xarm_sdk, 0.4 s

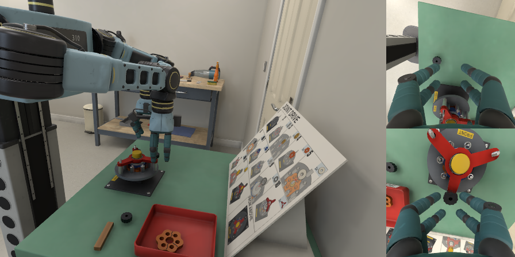R 438 -28 99, 0 0 -100, -31 95 0, 32, tips 18 -25 131, 19 24 131, -19 18 130, -19 -18 130. L 328 123 92, 0 0 -100, 98 22 0, 37, tips 19 26 131, 19 -27 131, -19 -29 132, -19 28 132. Base. Camera 647 -584 403, -20 92 -34, 97 24 9
right.set_servo_cartesian([438.4, -28.5, 99.0, -179.7, 0.1, -161.9])
right.set_gripper_position(247)
right.move_thumb(18.4, -25.1, 131.0)
right.move_index(18.6, 23.6, 130.8)
right.move_middle(-18.6, 18.2, 129.9)
right.move_ring(-18.6, -17.6, 129.7)
left.set_servo_cartesian([328.1, 123.4, 92.4, -180.0, -0.1, 102.6])
left.set_gripper_position(284)
left.move_thumb(18.6, 26.3, 131.4)
left.move_index(18.6, -27.2, 131.3)
left.move_middle(-18.6, -28.5, 131.5)
left.move_ring(-18.6, 28.4, 131.7)
base.move(0.0, 0.0, 0.0)

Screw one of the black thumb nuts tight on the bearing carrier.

right.set_servo_cartesian([423.8, -15.2, 99.0, -179.8, 0.1, -98.7])
right.set_gripper_position(231)
right.move_thumb(18.4, -23.5, 130.7)
right.move_index(18.6, 23.7, 131.0)
right.move_middle(-18.6, 22.3, 130.8)
right.move_ring(-18.6, -22.5, 131.3)
left.set_servo_cartesian([312.9, 114.5, 75.2, -179.9, 0.0, 102.7])
left.set_gripper_position(247)
left.move_thumb(18.6, 24.6, 131.4)
left.move_index(18.6, -25.1, 131.2)
left.move_middle(-18.6, -25.5, 131.1)
left.move_ring(-18.6, 25.1, 131.3)
base.move(0.1, 0.0, 0.0)
